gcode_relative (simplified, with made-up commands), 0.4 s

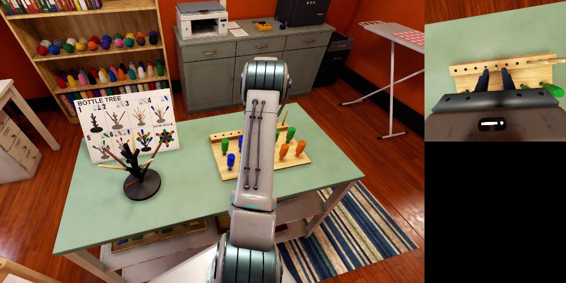R 601 -424 174, 32 -10 -94, -29 -96 0, 28. Base. Head -28 46. Camera -22 112 789, 62 -33 -71, -47 -88 0

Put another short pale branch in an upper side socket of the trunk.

G91 G1 X9.7 Y-4.0 Z-44.7 A-0.2 B-0.4 C0.0 S28.2
